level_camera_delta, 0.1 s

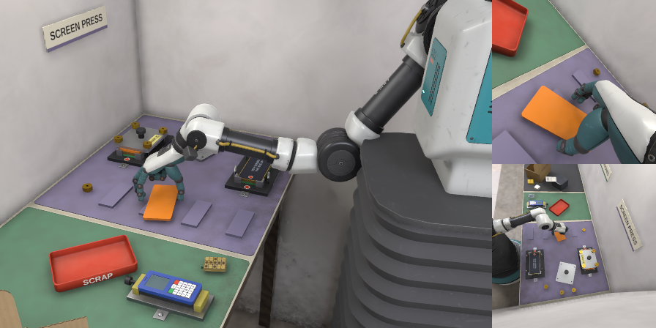R -184 662 978, 0 100 0, -100 0 2, 79, tips 15 0 124, 23 94 125, 6 94 125, -10 40 67, -21 39 60. Base. Camera 687, 2 50 87, 100 -4 0

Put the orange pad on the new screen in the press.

R501510500500500500501t500500500i500500499m500500500l500500500
